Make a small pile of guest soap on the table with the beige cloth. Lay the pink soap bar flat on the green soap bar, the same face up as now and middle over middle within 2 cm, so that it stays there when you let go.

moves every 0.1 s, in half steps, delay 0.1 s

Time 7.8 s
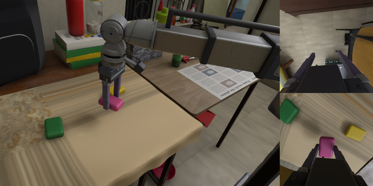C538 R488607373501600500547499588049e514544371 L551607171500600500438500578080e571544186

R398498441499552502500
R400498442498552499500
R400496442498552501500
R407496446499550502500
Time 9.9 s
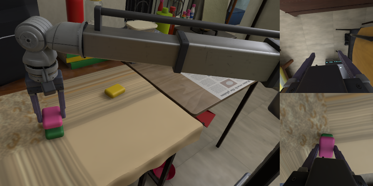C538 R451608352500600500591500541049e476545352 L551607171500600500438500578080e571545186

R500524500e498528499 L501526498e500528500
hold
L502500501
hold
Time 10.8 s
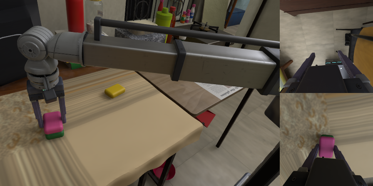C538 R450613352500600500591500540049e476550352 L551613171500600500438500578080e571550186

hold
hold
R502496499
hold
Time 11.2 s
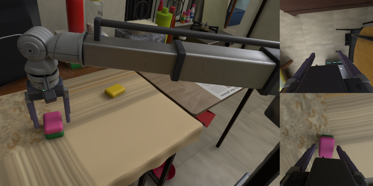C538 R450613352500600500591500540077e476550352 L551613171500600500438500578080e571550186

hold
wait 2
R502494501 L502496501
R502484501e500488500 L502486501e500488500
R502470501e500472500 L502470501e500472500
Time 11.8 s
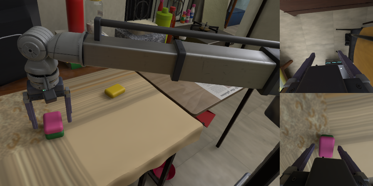C538 R450613352500600500591500540080e476550352 L551612171500600500438500578080e571550186

R502452501e501460498 L502452501e500460500
R502438501e501452498 L502440499e500452500
R502434501e501450498 L502434499e500450500
R500436500e501452498 L501436498e500452500
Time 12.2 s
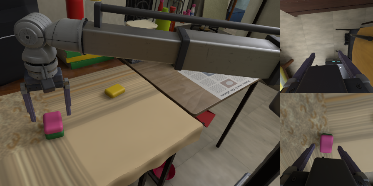C538 R451604352500600500591500540080e476543352 L551604171500600500438500578080e571543186

R500436500e501452498 L500438500e500452500
R502436499e501452498 L502438501e500452500
R502442499e501452498 L502442501e502452501
R502454499e501458498 L502456501e500458500
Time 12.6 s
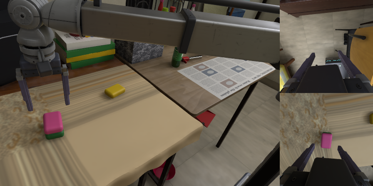C538 R450594352500600500591500540080e475533352 L551594171500600500438500578080e571533186

L502474501
R502492501 L502492501
hold
hold
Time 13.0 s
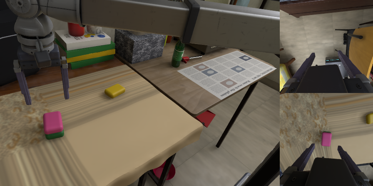C538 R450590352500600500591500540080e476527352 L551590171500600500438500578080e571527186

hold
hold
hold
hold
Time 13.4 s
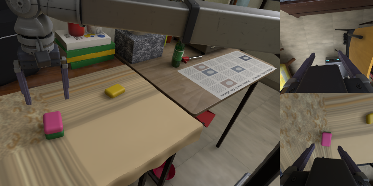C538 R450590352500600500591500540080e476527352 L551590171500600500438500578080e571527186

hold
hold
hold
hold
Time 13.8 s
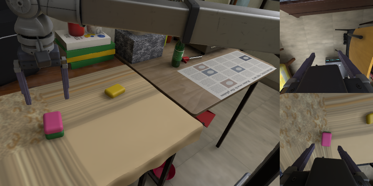C538 R450590352500600500591500540080e476527352 L551590171500600500438500578080e571527186

done
